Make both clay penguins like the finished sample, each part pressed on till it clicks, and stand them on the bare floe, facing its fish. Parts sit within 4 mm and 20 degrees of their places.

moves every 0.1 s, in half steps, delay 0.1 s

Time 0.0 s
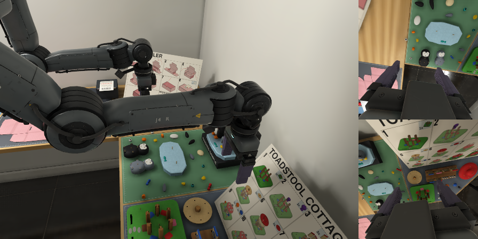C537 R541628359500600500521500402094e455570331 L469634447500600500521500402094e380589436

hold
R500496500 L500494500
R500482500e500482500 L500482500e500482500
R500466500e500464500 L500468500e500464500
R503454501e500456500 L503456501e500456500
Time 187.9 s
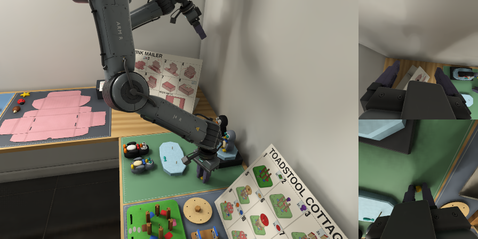C537 R530690399500600500563500422023e468579374 L532592548556583508514500401094e421587530

hold
R500500500
hold
hold
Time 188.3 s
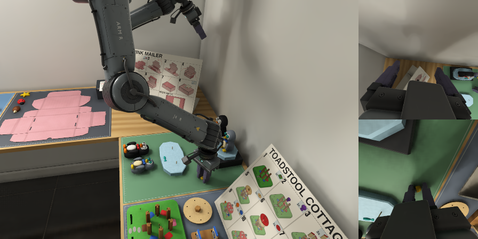C537 R530690399500600500563500422020e468579374 L532592548556583508514500401094e421587530

hold
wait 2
R500494500
R502488504
R505490524
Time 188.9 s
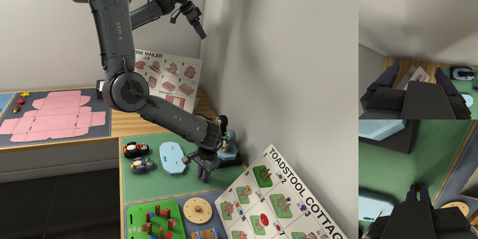C537 R530689399500600500563500422013e467579374 L532592548556583508514500401094e421587530

R509496542
R508506540
R504512522
R501510506
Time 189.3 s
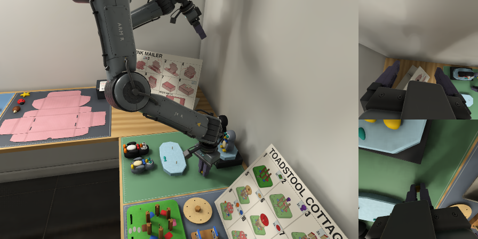C537 R531689407500600500563500422013e469581378 L532592548556583508514500401094e421587531

hold
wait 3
R500502500500500500510
R500502500500500500507
hold
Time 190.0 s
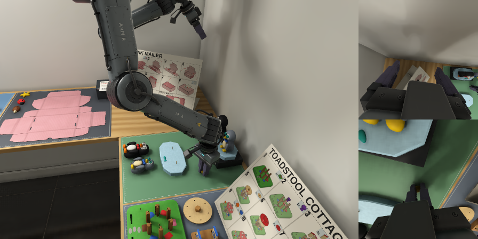C537 R531690407500600500563500422013e469581378 L532592548556583508514500401094e421587530

hold
R500498500
R500486500
R500474500500504500500
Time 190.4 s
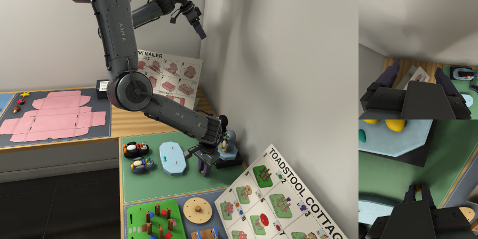C537 R531690407500600500563500422020e469581378 L532592548556583508514500401094e421587530

R500468500504528505500
R498470501508556507504
R499478503508574512500
R499486503508584516500
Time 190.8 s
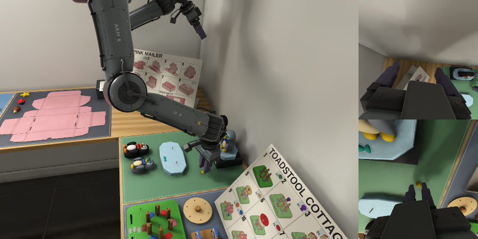C537 R531683407497600504537505407020e465583382 L532592548556583508514500401094e421587530

R499490503509588518500
R498494501505588520500
R498498501502588523500
R499498503502584523500
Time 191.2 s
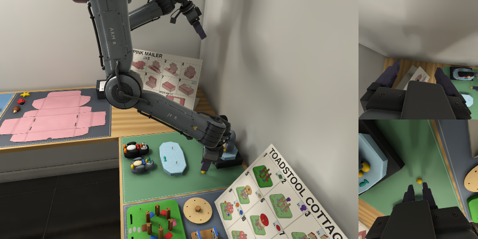C537 R531681407489599513479510403024e464586392 L532592548556583508514500401094e421587531

R499498503501572522500
R498498501500556518500e515502528
R500498500498538514500
R502500499497522508500
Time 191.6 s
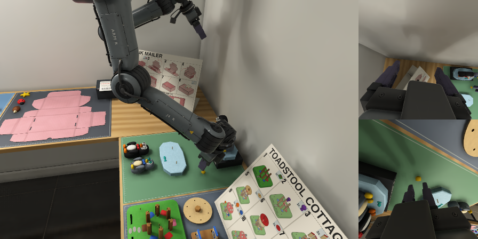C537 R531680408483596522429504429024e467588402 L532592548556583508514500401094e421587531

R501500502499510503500
hold
hold
hold
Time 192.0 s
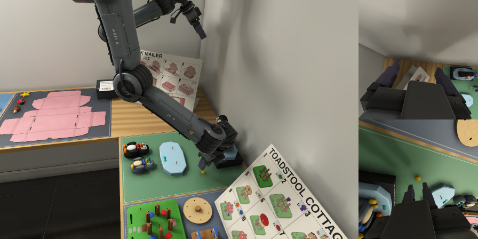C537 R531680408482596523422500437024e468588403 L532592548556583508514500401094e421587530

hold
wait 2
R496520506
R490538511
R491538509
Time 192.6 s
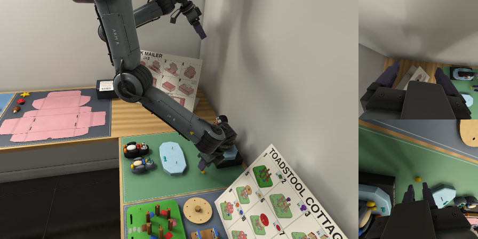C537 R530685409481596523422500437024e468588402 L532592548556583508514500401094e421587530

R497528504500500500497
R502514499
R502504499500500500496
hold
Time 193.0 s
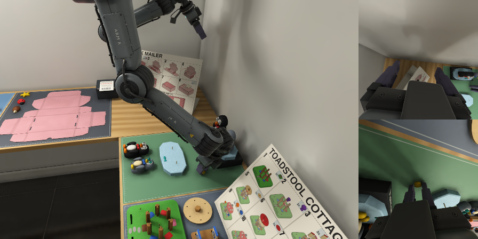C537 R529688409481596523422500437020e469587401 L532592548556583508514500401094e421587530

R500498500500500500497
hold
R500500500500500500497
hold
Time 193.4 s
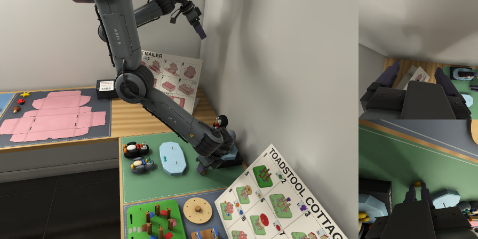C537 R529688409481596523422500437016e469587401 L532592548556583508514500401094e421587530

R500500500499500498500
R500502500486500489500
R498502501474500481500
R495504504471500476496
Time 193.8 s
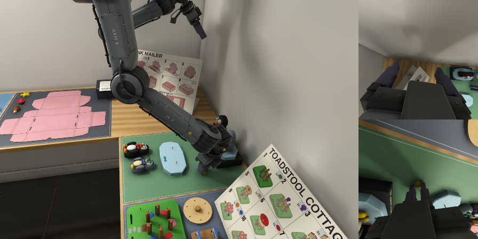C537 R529688409488598513422499437016e462588399 L532592548556583508514500401094e421587530

R497504504473500475509
R495504504482500486500
R494504507
R495504509
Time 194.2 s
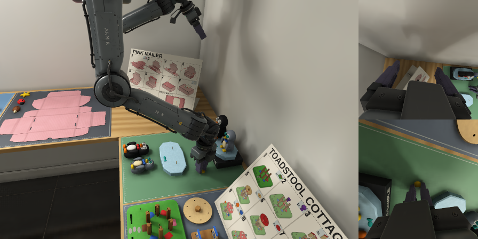C537 R529689410500600499422499437016e455587394 L532592548556583508514500401094e421587530

R493506512502500499500
R492506511
R493504508500500500511
hold
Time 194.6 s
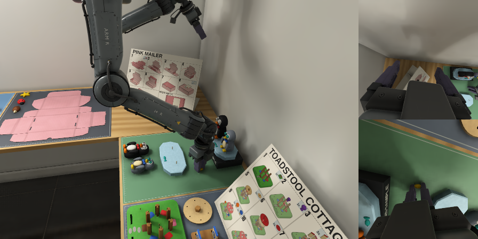C537 R527690412500600500422500437027e454587394 L532592548556583508514500401094e421587530

R498498501
R497482499500490500500
R499468498500476500497
R501474497500460500500
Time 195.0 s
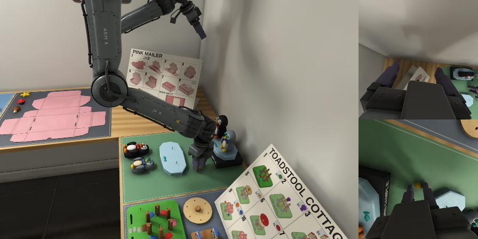C537 R527686412500600500428500431027e452587393 L532592548556583508514500401094e421587530

R501488497500446500500
R501494497500438500500
R501496497501438502500
R501498497501438502500e530488464
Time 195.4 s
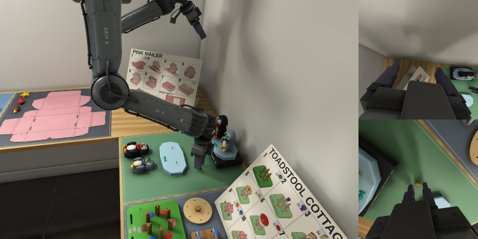C537 R527684412500600500465500406024e455585386 L532592548556583508514500401094e421587530

R501498497500438500500
R500498496500440500500
R499498498501442502500
R499498498500450500500
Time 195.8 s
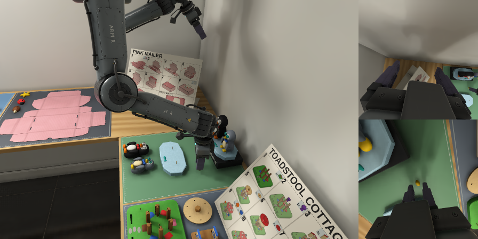C537 R527684411500600500506500400024e460583380 L532592548556583508514500401094e421587530

R499498498500462500500
R499500498500476500500
R502500499500488500500
hold
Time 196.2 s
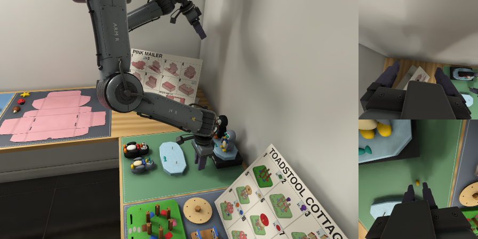C537 R527684411500600500532499405024e464581376 L532592548556583508514500401094e421587530

hold
hold
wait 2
R500518500500494500496
R501532502500490500500
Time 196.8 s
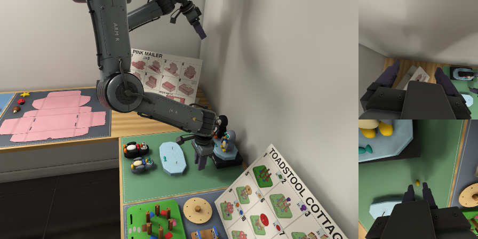C537 R527685411500600500534500406024e465581376 L532592548556583508514500401094e421587530

R501524502
R501510502
hold
hold
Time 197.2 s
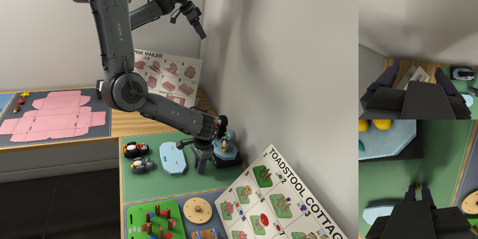C537 R527689411500600500536500407020e466581377 L532592548556583508514500401094e421587530

R500500500500500500480
hold
hold
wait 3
R500486500
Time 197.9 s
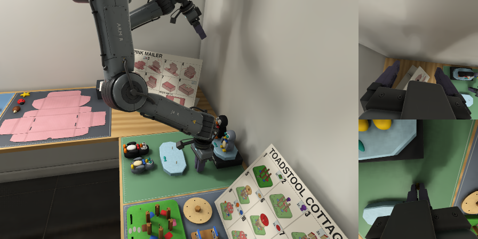C537 R527689411500600500536500407009e466581377 L532592548556583508514500401094e421587530

R498468501
R485444501500510500500
R462426500500526500500
R419444501501552502500
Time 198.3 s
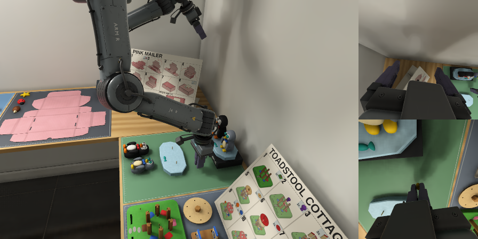C537 R524679411500600500530500405009e458580374 L532592548556583508514500401094e421587530

R382474502501576502500
R364492502500586500500e362472494
R362498503499590498500e368458491
R366500501500590500500e377450496
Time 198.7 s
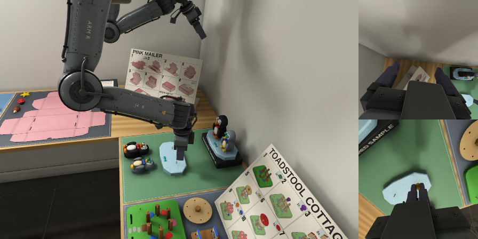C537 R499673411500600500474500403009e429575373 L532592548556583508514500401094e421587530

R365502504500588500500e384442503
R371502503499584498500e397440511
R380502503500578500500e408444521
R410504500500560500500
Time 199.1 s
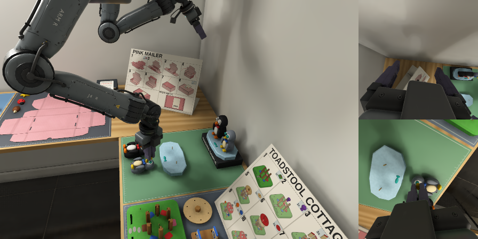C537 R473673412500600500425500434009e411565374 L532592548556583508514500401094e421587530

R440508499499540498500
R467510500498522501500
R485510501498510501500
hold
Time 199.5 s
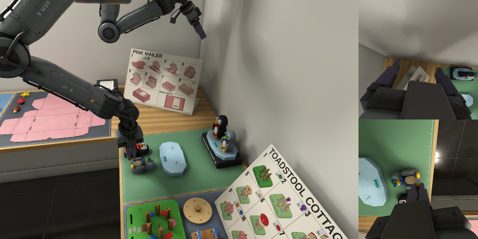C537 R458675412500600500407500463009e400559379 L532592548556583508514500401094e421587530

hold
hold
hold
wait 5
R501514502
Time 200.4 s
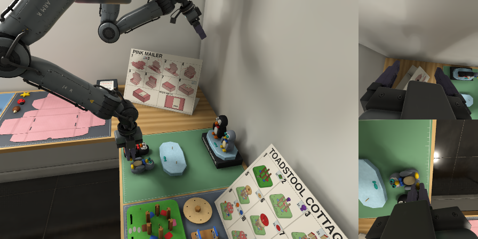C537 R458676412500600500406500465009e400559379 L532592548556583508514500401094e421587530

R499526503
R499522503
R498512501
R500506500
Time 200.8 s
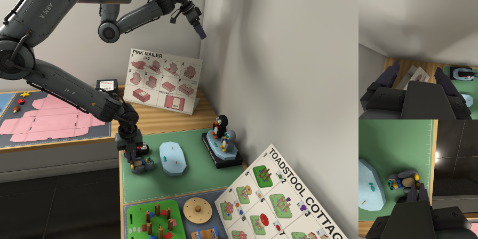C537 R458679412500600499406500465009e401561381 L532592548556583508514500401094e421587531

R501506502
hold
R500502500
hold
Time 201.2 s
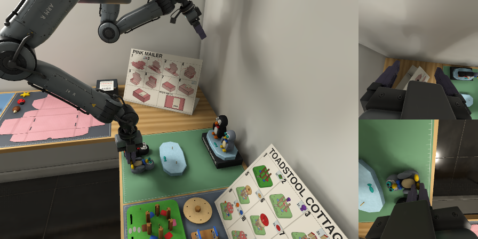C537 R458681412500600499406500465009e402562381 L532592548556583508514500401094e421587530

hold
R500502500500500500510
R500502500500500500505
hold
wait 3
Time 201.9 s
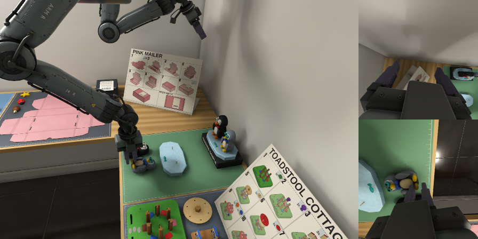C537 R458681412500600499406500465019e401562381 L532592548556583508514500401094e421587530

R500502500501500502500
hold
R498498501
R498488501
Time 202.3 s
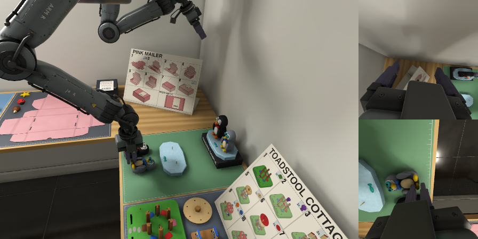C537 R458680412500600500406500465014e401562381 L532592548556583508514500401094e421587530

R506484499
R519492498
R522500499
R511504499
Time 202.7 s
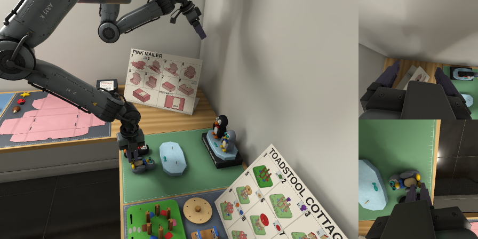C537 R461678412500600500406500465014e402562381 L532592548556583508514500401094e421587530

R502508499
R500512500
R500516500
R500518500
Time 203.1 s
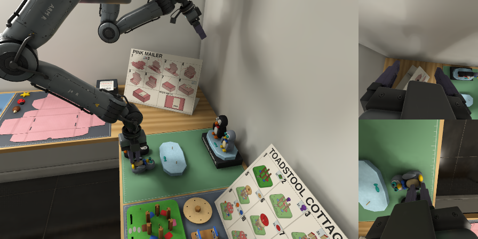C537 R461679412499600500406499465015e402563382 L532592548556583508514500401094e421587530

R500520500
Re511508495
hold
hold
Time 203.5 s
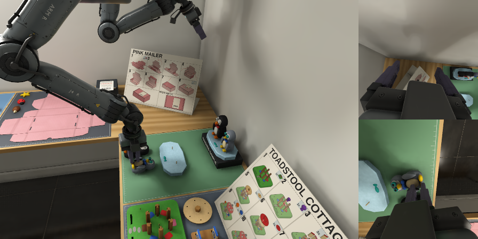C537 R461679412499600500406499465015e403563381 L532593548556583508514500401094e421587530

hold
R500510500
R498500501
R498486501
R502476499500496500500
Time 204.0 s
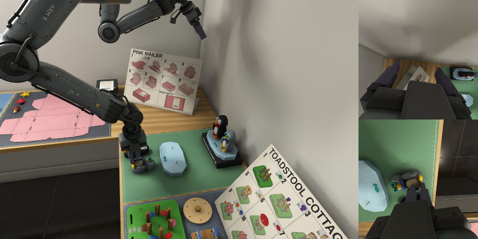C537 R461679412499600500406499465014e402562381 L532593548556583508514500401094e421587530

R511478499500474504500
R521486503498448510540
R532492507498432514540
R533496509500422518540
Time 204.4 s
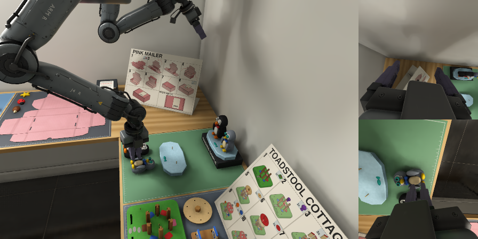C537 R463675412496600499416496447014e406563377 L532592548556583508514500401094e421587530

R532498507503420521540
R532498507506420522540e552544522
R534498506508420523537e551548538
R534498506511422524500e550550554
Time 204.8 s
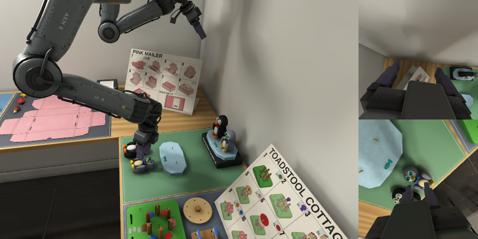C537 R471674414482598493470488405046e421574379 L532592548556583508514500401094e421587531

R530500508511428524500
R526500508512436521500
R518498505510452517500
R512498503508468512500
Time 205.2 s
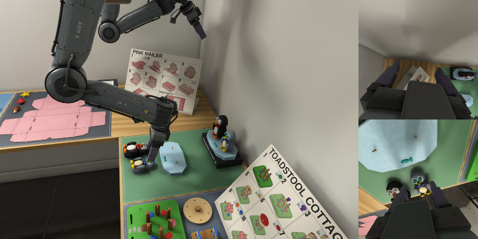C537 R477674415472595489519494402061e428581388 L532592548556583508514500401094e421587531

R507500501503482507500
R503502501502492504500
hold
R500500500
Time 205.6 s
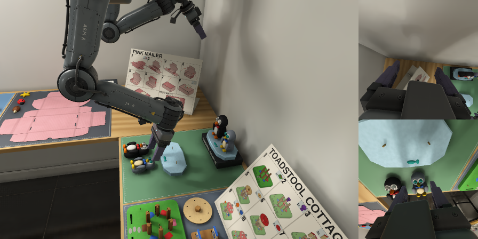C537 R479674416468594488535500406061e432584394 L532592548556583508514500401094e421587531

R500500500500500500500
R500500500
hold
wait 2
R496522500
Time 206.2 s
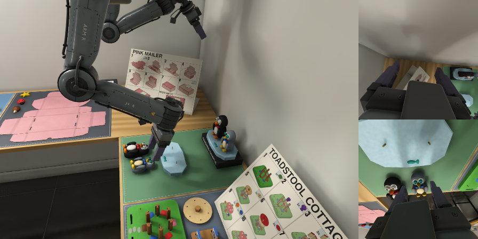C537 R479674416468594488535500406061e432584394 L532592548556583508514500401094e421587530

R490546498500498500500
R485552492
R483546492
R485538496
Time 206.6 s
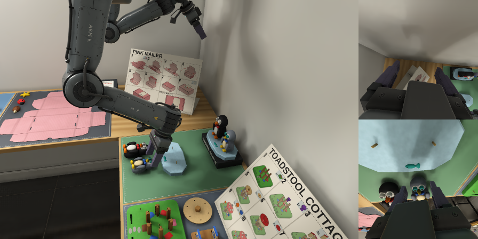C537 R476684415468594487536500407061e438582384 L532592548556583508514500401094e421587531

R491530495
R496516497
hold
hold
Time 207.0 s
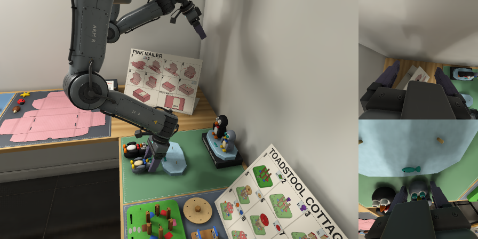C537 R475688414468594488536500407061e440582382 L532592548556583508514500401094e421587531

R499500498500500500460
R499500498500500500460
R500502500500500500460
hold
R500500500500500500460
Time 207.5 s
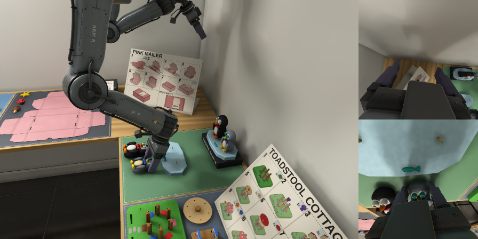C537 R475688414468594488536500407046e441582382 L532592548556583508514500401094e421587530

R500500500500500500490
R500500500500500500490
R500500500500500500490
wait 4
R502472499502502486500
R506446499504502471500
R513442499509502463500
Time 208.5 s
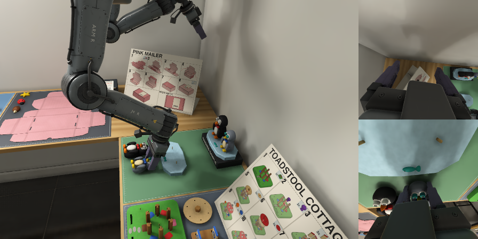C537 R476686414472595488535499407045e438580379 L532592548556583508514500401094e421587530

R525450502510504456500e514428383
R532454503511504453500
R538458502513502452500
R543460502515502451500e515454451
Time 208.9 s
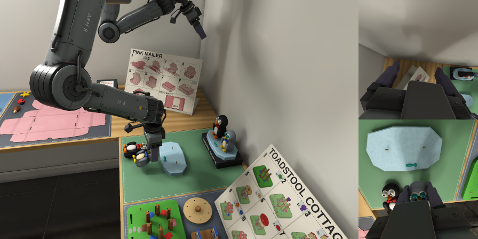C537 R481673415507600497532495405045e441563352 L532592548556583508514500401094e421587530

R553462500515504447500e493472477
R560462496516504440500
R563464497516504435500
R561468498516506435500
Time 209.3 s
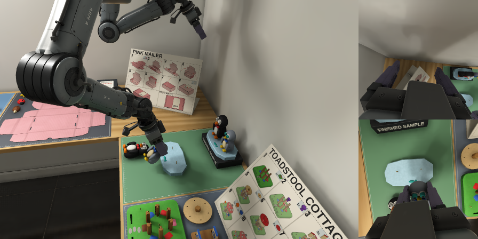C537 R493664415547588509527495404045e438559350 L532592548556583508514500401094e421587530

R555476499518504434500
R546480498519504436500
R530484499516502444500
R519490502513502452500
